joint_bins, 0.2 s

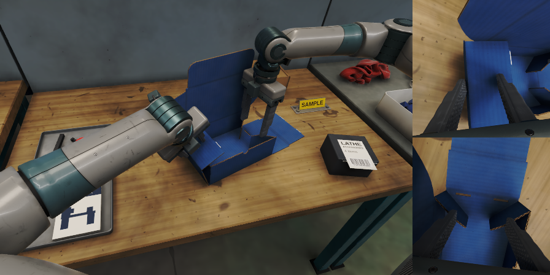R joints 89 31 -91 100 89 -89 -20, 603 -130 86, 0 0 -100, -100 2 0, 82. L joints 86 46 -93 121 67 -54 -91, 607 95 101, 38 -45 -81, 3 -87 50, 52. Torso joints 625. Base. Camera 180 366 612, 58 -43 -69, -55 -83 5

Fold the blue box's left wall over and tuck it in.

128 132 128 130 128 128 126 164 132 130 126 132 130 127 130 104 128 128 128 128
